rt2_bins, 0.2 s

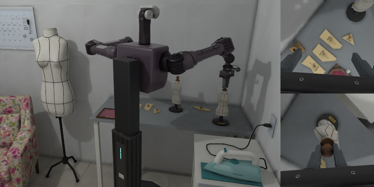R 588 -324 294, 0 0 -100, -97 25 0, 24. L 401 332 318, 35 -15 -92, -43 -90 -1, 110. Base. Camera -1032 -917 816, 71 62 -34, 66 -75 0

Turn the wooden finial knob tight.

0 128 128 128 128 127 47 213 128 128 128 128 128 128 0 128 128 128
